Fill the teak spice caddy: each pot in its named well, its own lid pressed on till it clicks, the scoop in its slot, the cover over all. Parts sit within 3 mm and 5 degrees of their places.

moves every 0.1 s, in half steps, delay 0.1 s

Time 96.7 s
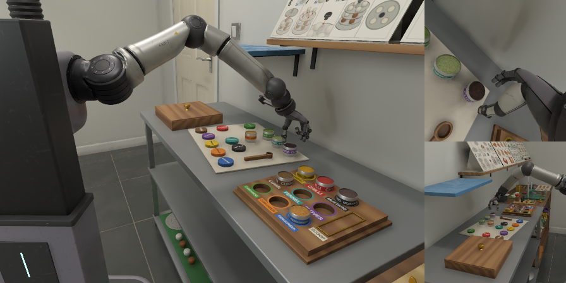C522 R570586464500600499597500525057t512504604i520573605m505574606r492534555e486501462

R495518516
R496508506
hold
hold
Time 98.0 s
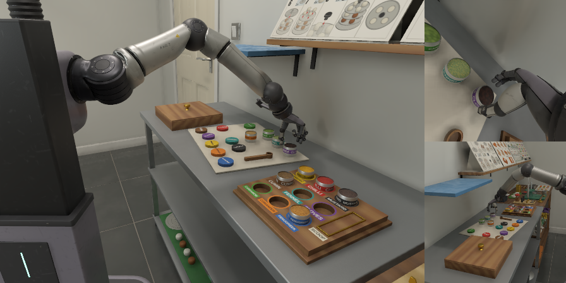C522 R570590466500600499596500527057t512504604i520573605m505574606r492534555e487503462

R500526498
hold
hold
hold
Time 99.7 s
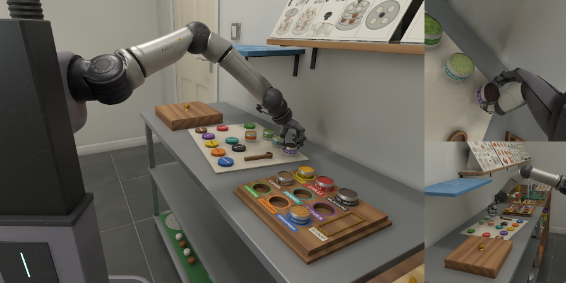C522 R570594466500600499596500526039t513513604i520565605m505565605r492534552e488505461

R497468488502504500500t501517497i499490499r500500498
R496456468500510500500t501515498i499492499m500492499r500500498e490474497
R495448444500516500500t500512498i499494499m500494499r500500498
R494448412500526500500t500509499i499496499m500496499r500500498
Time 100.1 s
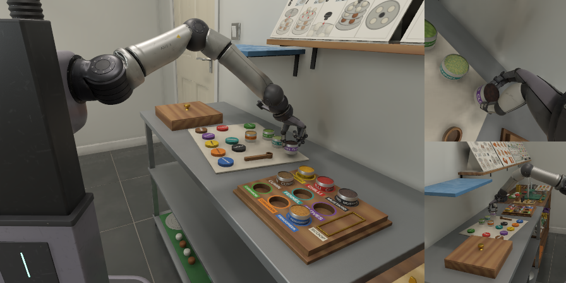C522 R570588462500600500597500522040t512512604i520565605m505565605r492534550e487501461

R492450386500532500500t500507499m500497499r500501498
R492454372500538500500t500505500i500497500
R491458364500540500500t500508499i500496500r500501500
R491468362500542500500t501512499i500494500m500494499r500501500e509490478
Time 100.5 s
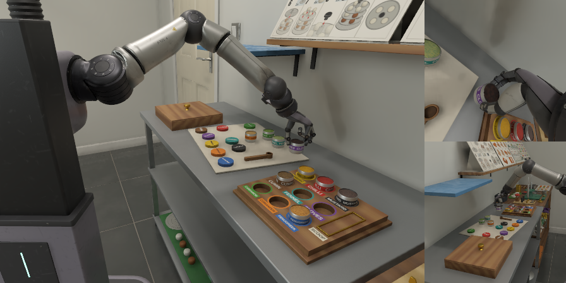C522 R569581444500600500600500504041t512511605i520565605m505565605r492535548e486497459

R491478358500542500500t501516498i499493499m500493499r500501499e515496473
R491488356502542500500e522504467
R491494354504542500500t501513498e528510461
R491496354506544498500t500510498i500495499m500495498e532514456
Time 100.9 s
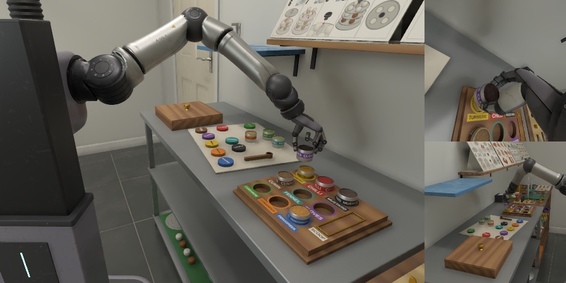C522 R568579421500600502598500481040t512513605i520565605m505565606r492536547e489497454

R491498356508544498500t500508499i500496499m500496499e534518452
R491502356508542496500t500507499m500497499
R491510358508542496500t501509499m500496499
R491522368506538496500t501513499i499494500m500494499
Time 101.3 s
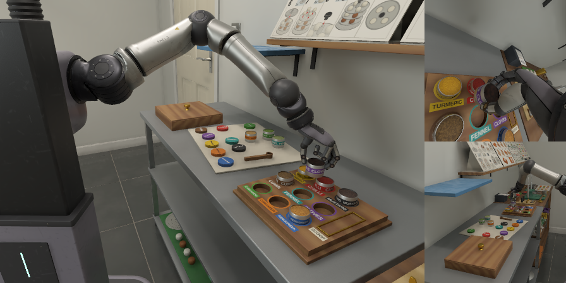C522 R567579399502600506591500459041t512512604i520565605m505565605r492536547e494500446

R490534382506534496500t501515498i499493499m500493498
R492542412506526496500
R493542442506518496500t501513498m500493499
R496530470504510496500t501511498i499495499m500495499
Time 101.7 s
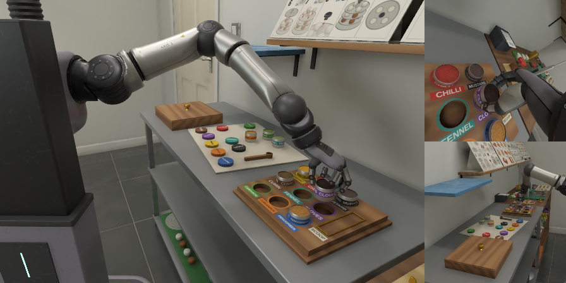C522 R566585383506599509583500445040t512512605i520565605m505565605r492536547e499506439

hold
Rt501510499
Rt501511499
Rt501513499i500494500m500494499
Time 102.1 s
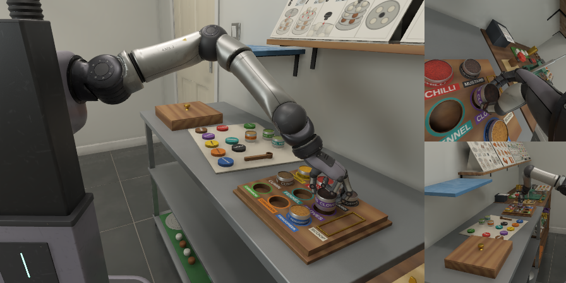C522 R566587381507599510582500443041t512512604i520565605m505565605r492536547e500508437

Rt501514498
hold
Rt501511498
Rt500508499i499495499m500495499
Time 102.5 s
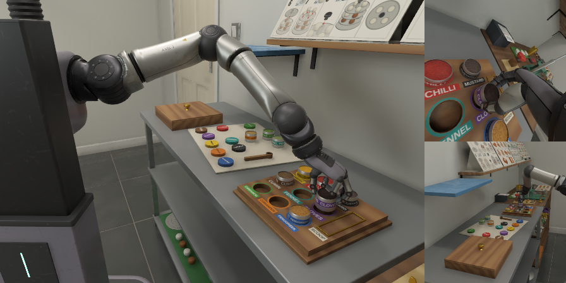C522 R566587381507599510582500443040t512513604i521565606m505566606r492536547e500508437

R498496502t500506499i499496499m500496499
Rt500506499i499497499m500497499r500500501
hold
Rt501511499i500495500m500495499
Rt501516498i499493499m500493498
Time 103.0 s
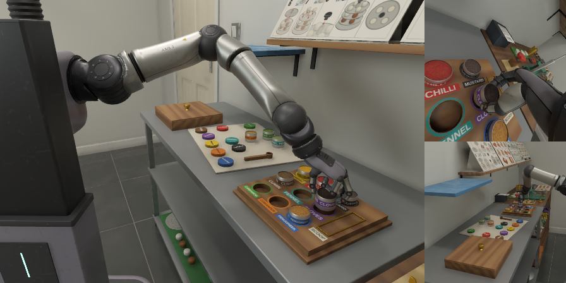C522 R566587381507599510582500443041t512512604i520565605m505565605r492536548e500508437

Rt502519497i499491499m500491498r500500499
Rt501517497m500492498
R496500502t501514498i499493499m500493499
R496502502t501512498i499494499m500494499
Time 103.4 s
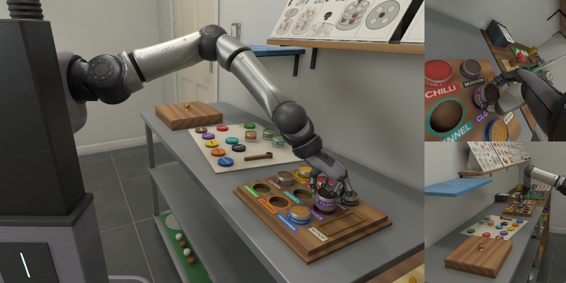C522 R566587381507599510582500443040t512513604i520565605m505565605r492536547e500508437

R496506500t501511499
R498508500t501510499i500495499m500495499
R496510498t501509499
R496510496
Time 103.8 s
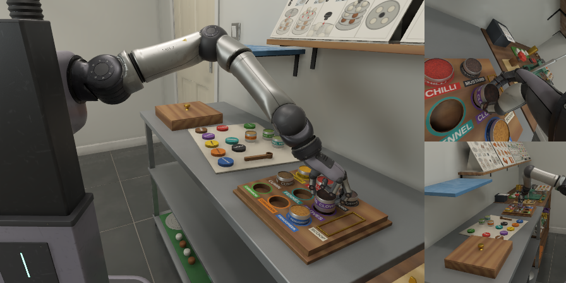C522 R566589381507599510582500443040t512512604i520565605m505565606r492536547e500508437

R494512496498500502500
R498514502492500506500
R500516506486500509500
R503518510484500509500t500511499
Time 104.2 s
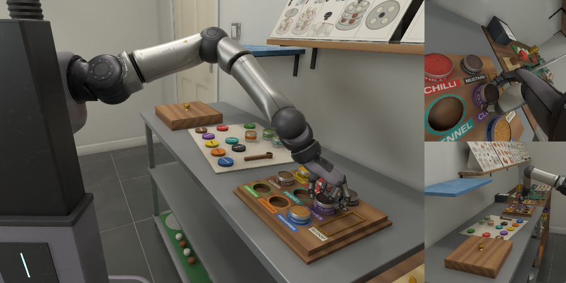C522 R566591381504600507582500443041t512512604i521565605m505565606r492536547e500509437

R502514508486500507500
hold
hold
R498500500
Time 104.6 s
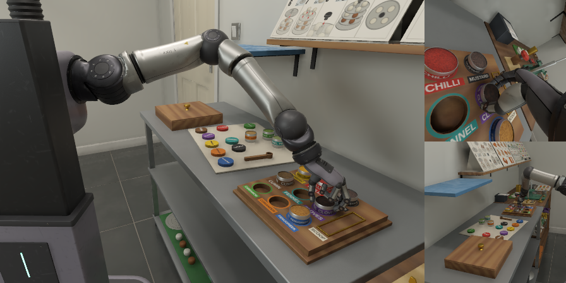C522 R566593382501600501582499443040t512512605i521565605m505565606r492536547e501510438

hold
Rt501510499
hold
Rt500505500i499498500m500498500
R498498500t499500500i499500500m500499500
Rt500499500i500502500m500502500
Rt500497500i500503500m500503500
R496488502t500496500i501504500m500504500
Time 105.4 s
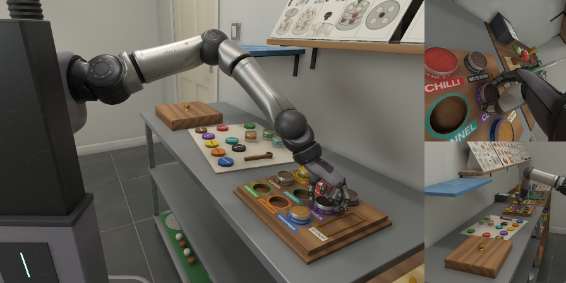C522 R566593381501600501582499443044t512510605i520567605m505567606r492536547e501510438

R496472502t500493500i500507500m500508500r500499502e494486506
R497456510498496500500t500495500m500506500r500499504e491478512
R497448522498492500500r500498505e487472519
R498452548500484502500r500499505e481466527
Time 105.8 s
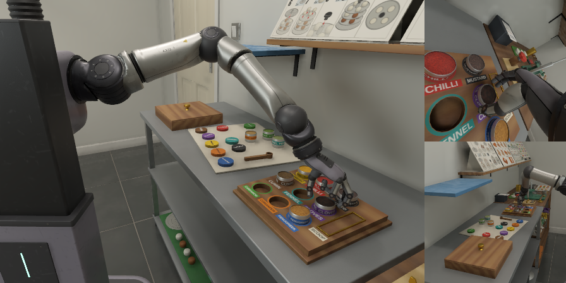C522 R566588383501600500583499444057t512505605i520573605m505574606r492535551e499507440

R498464576500474502500r500499504
R497480606500464502500r500500503
R497490628500458500500
R495496640500454500500
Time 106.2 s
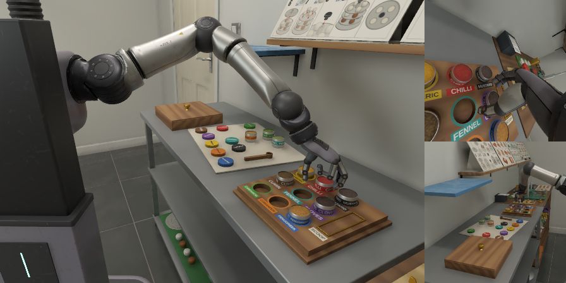C522 R566584396500600500591500458057t512504605i520574605m505574606r492534555e495501445

R495496646500452500500e468462532
R495498646500450500500e469468528
R495498646500450500500e471474525
R495498646500450500500e475482527
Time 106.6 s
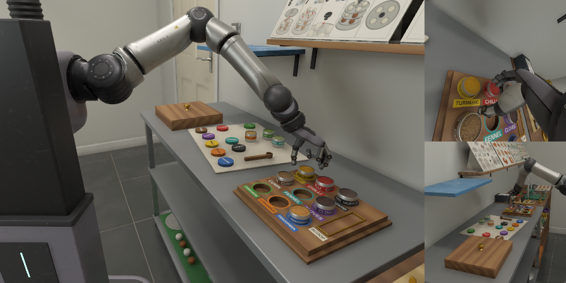C522 R566584419500600500599500484057t512504605i520574605m505574606r492534555e490495450

R494498649500450500500e477486527
R494498649500450500500
R495500646500450500500
R495500646500450500500
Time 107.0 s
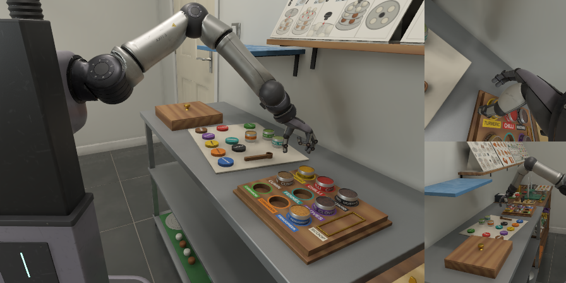C522 R565584442500600500599500511057t512504605i520574605m505574606r492534555e486494455

R495500646500450500500
R495500646500450500500
R495500646502450500500
R495502638502454500500e499526524
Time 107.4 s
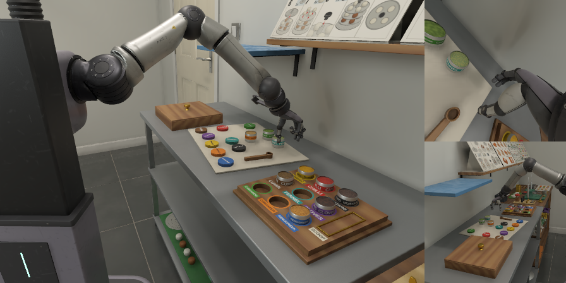C522 R565584466500600500593500538057t512504605i520574605m505574606r492534555e485496460

R494506624502458500500e503530522
R495514598500466500500e507532516
R497524568500476500500
R498526540
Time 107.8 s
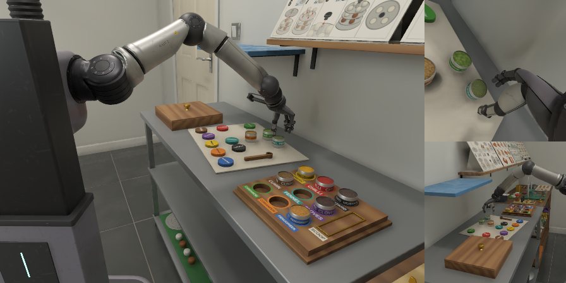C522 R564586483500600500583500555057t512504605i520574605m505574606r492534555e485501463

hold
R498508506
hold
hold
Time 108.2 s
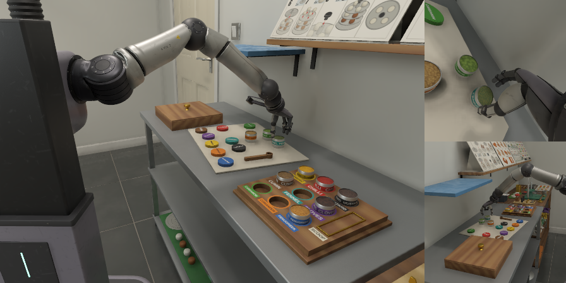C522 R564589486500600500582500557057t512504605i520574605m505574606r492534555e486503463

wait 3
R498498498
hold
hold
R498510498
R496520498
R496528498
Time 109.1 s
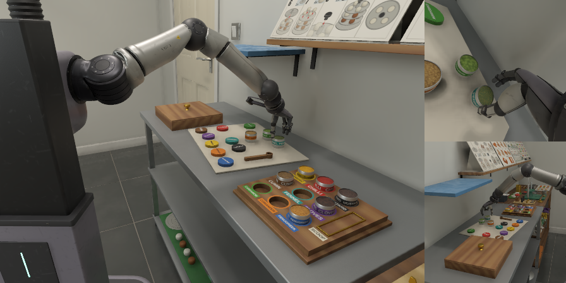C522 R564590485500600500582500557057t512504605i520574605m505574606r492534555e486503463

R498526498
hold
hold
hold
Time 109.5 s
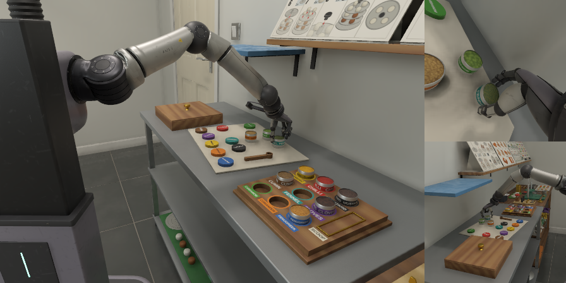C522 R564594485500600500582500557057t512504605i520574605m505574606r492534555e488505462

hold
Rt501503500i500495500m500496500
Rt501510500i500494500m500495500
Rm500495500
Rt500504500i500495500m500495500
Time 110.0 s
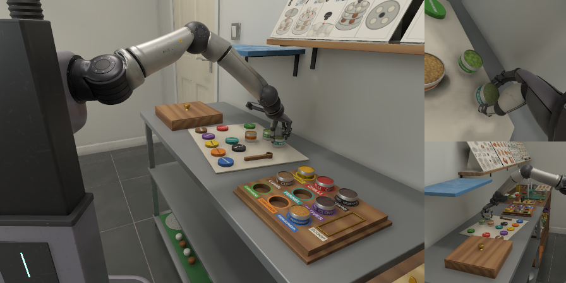C522 R564594485500600500582500557046t513511605i520568605m505570606r492534555e488505462

Rt500503499m500495499
Rt500504499i499497500m500497499
Rt501514498i499494499m500495498r500500498
Rt501521496i499491499m500492498
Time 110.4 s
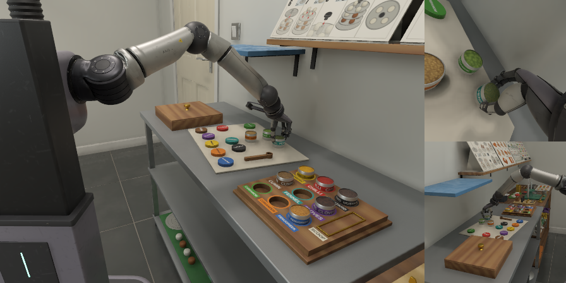C522 R564594485500600500582500557041t513513604i520566605m505567605r492534555e488505462

R498496498i499490499m500491498r500500497
R498482494t501521496i499488499m500489498
R497468486500502500500i499488498r500500498
R494458462500508500500t501519496i499489498m500490498r500500498
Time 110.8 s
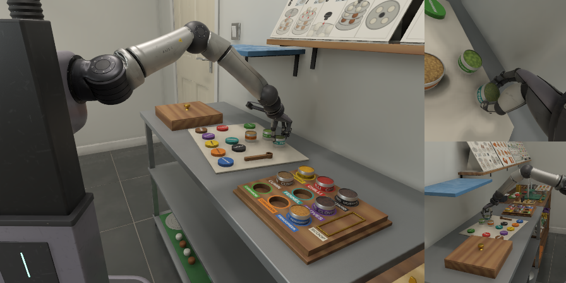C522 R564592484500600500582500557039t513514604i520565606m505566605r492534552e487504462

R493456436500516500500t501515498i499492499m500493499r500500498
R491458400500526500500t501511498i499494499m500495499r500500498e492448468
R490462376500532500500t501508499i499496499m500496499r500500498
R489468358500536500500t501506499i500497499m500497499r500501498
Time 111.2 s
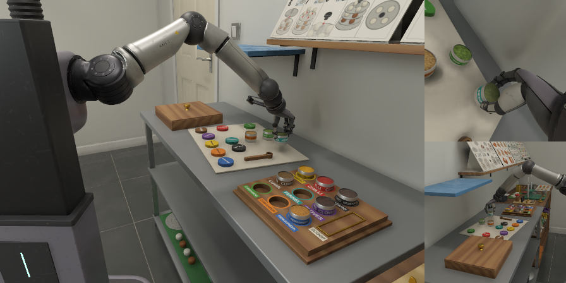C522 R563586472500600500588500548040t513513604i520565605m505566605r492534550e485496459

R488470352500538500500i500497500
R488472350500538500500t500510499i500495500m500495499
R486472350498538500500t501515498i499492500m500493499r500501499
R486474350496538498500t501519496i499490498m500491498
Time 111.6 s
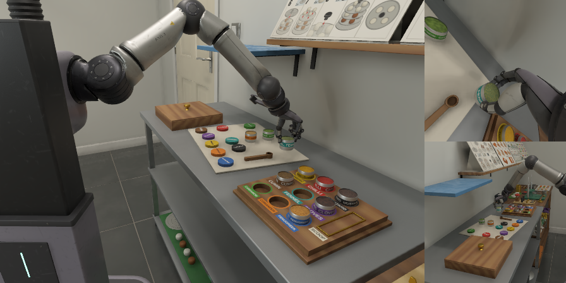C522 R562581449500600500596500529040t513513604i520565606m505566605r492535548e485490453

R486478350494538498500t501517497i499491498m500492498e505486474
R488484350492540498500t501514498i499493499m500493499
R488492350492540500500t501512498i499494499m500494499
R488496352490540501500t500511499i499495500m500495499
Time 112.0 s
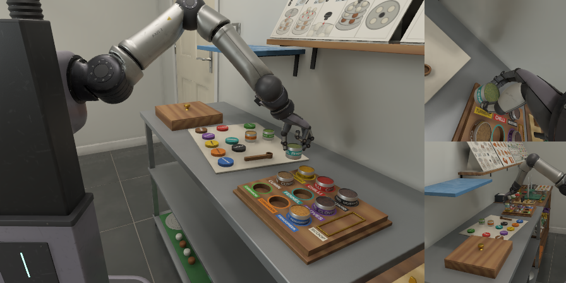C522 R561579425500600497600500508040t513513604i520565605m505566605r492536547e486489449

R487502354490538501500t500509499m500496499
R490516372490534501500
R491532392490528501500t500508499i500496499
R494544424490520501500
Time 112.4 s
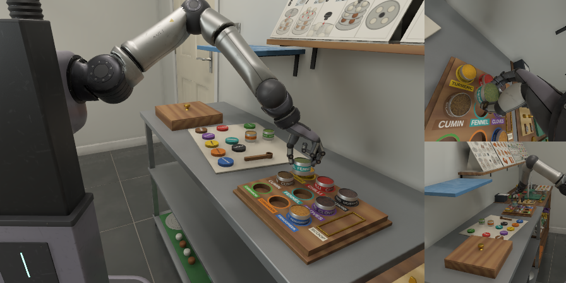C522 R559581404499600492599500489040t513513605i520565606m505566605r492536547e490493446

R496548452490512501500
R497534476t501509499i499495500
Rt501511499m500495499
Ri499494500
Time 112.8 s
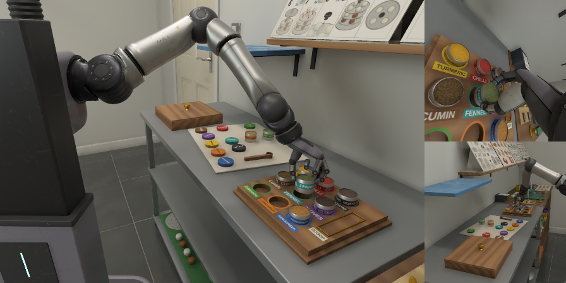C522 R559587397498599488599500483040t513513605i520566606m505566605r492536547e494497444

hold
Rt500510499i500495499
Rt500508499m500496499
Rt500507499i500496499m500497499
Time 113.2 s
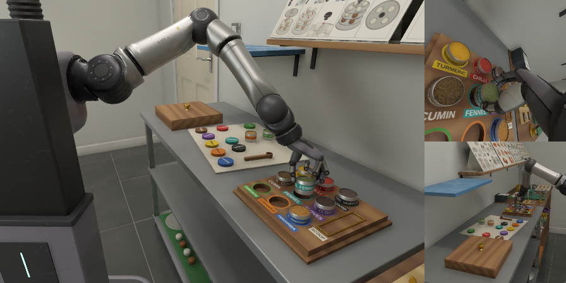C522 R559587397498599488599500483040t513513605i520565605m505566605r492536547e494497444

hold
R498498502t500509499
Rt501512498i499495499m500495499
Rt501515498i499493499m500494499
R498498502m500493499
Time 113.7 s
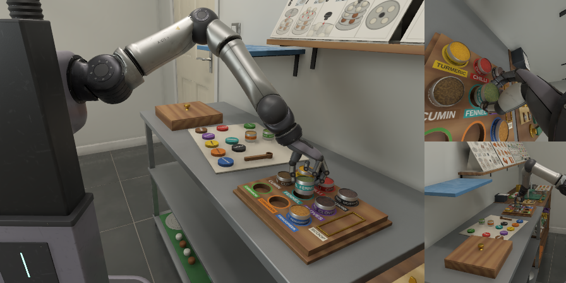C522 R559587397498599488599500483040t513513605i520565605m505566605r492536547e494497444

Ri499492499
Rt501513498i499493499
Rt501511498m500494499
Rt501510499i499495500m500495499
R496500500t500508499m500496499
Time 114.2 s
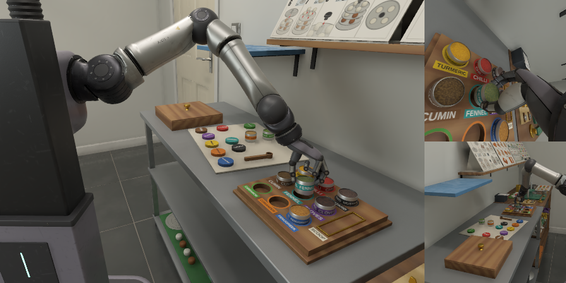C522 R559587398498599488599500483040t513513605i520565605m505566605r492536547e494497444

R496502500
R494506500
R496510502
R498512504
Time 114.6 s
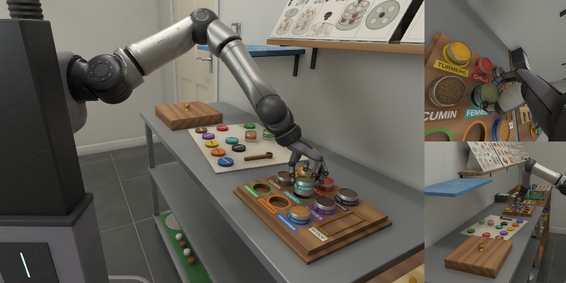C522 R558588398498599488599500483041t513513605i520565606m505566605r492536547e494498444

R498512508
R498512506504500498500
R498514500512500497500
R496516494516500497500
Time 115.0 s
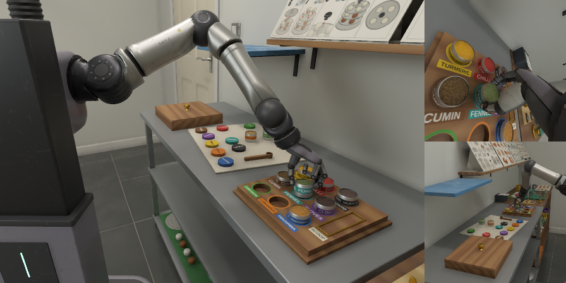C522 R558591398498599490599500483041t513513605i520565606m505566605r492536547e495499444

R498516492518500497500
R496514494514500497500
R498508496510500497500
hold
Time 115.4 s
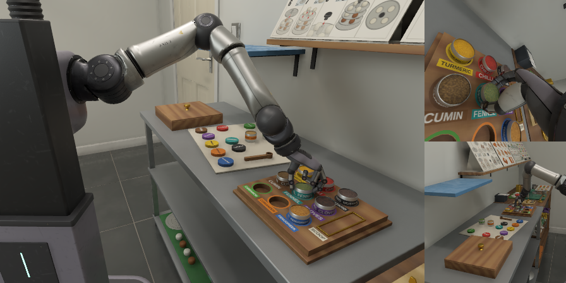C522 R558593397500600498599500483040t513513605i520565606m505566605r492536547e496501441

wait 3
Rt500504500i500498500m500498500
R498498502t500501500i500501500m500500501
Rt500499500i500502500m500502500
R498496502t500497500i500503500m500503500
R498482502t500496500i500504500m500504499
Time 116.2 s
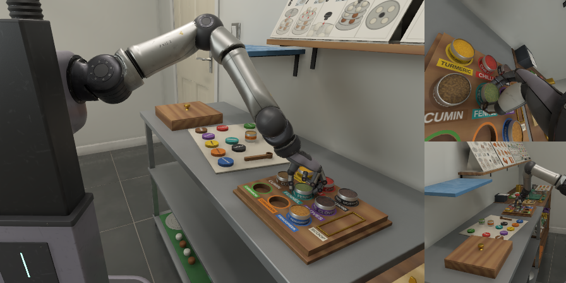C522 R558593397500600499599500483044t513511605i520567606m505568606r492536547e497501440

R498466504t500493500i500507500m500507500r500499502
R495450514500496500500m500505500r500499504
R491446528500492500500r500499504
R487456559500484500500r500499505e469458522
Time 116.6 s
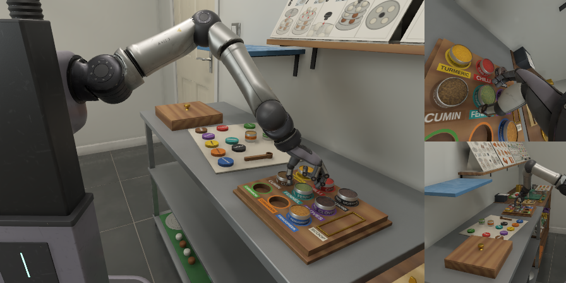C522 R558587399500600499599500485057t512505605i520574606m505574606r492535551e494497442

R482472589500476500500r500499504
R478486615502470500500
R475492631502466500500r500500502
R473496640500462500500
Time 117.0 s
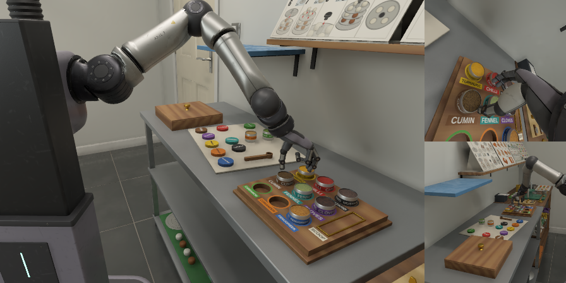C522 R555584415500600500600500499057t513504605i520574606m505574606r492534555e488491448

R471498644500460500500
R471500646500460500500
R471500644500460500500
R471500646500462500500m501500500
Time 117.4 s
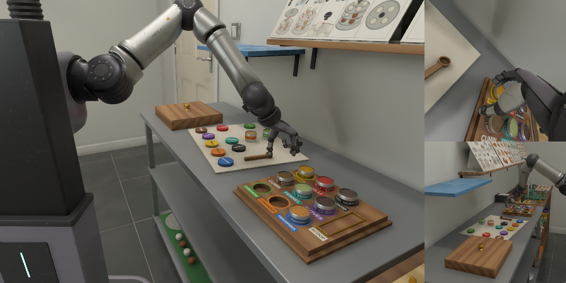C522 R551584437500600500598500520057t513504605i520574606m505574606r492534555e482488455

R471500644500462500500
R471500644502462500500
R471498644502460500500
R473498644502460500500
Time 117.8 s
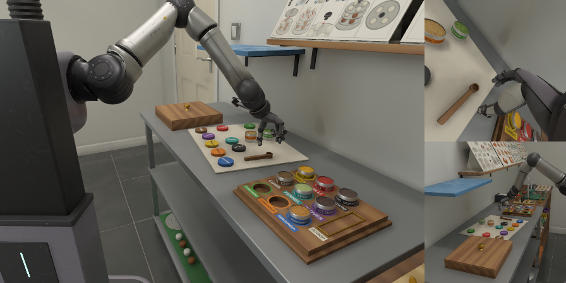C522 R547584460500600500591500540057t513504605i520574606m506574606r492534555e477487460

R473498644500460500500
R471500646500460500500
R471500642500462500500
R475504631500464500500
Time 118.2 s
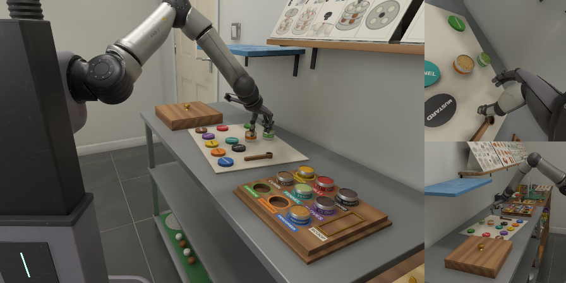C522 R543584483500600500581500559057t513504605i520574606m506574606r492534555e474487464

R478510611500470500500
R484520581502478500500
R489528553502486500500
R493522528
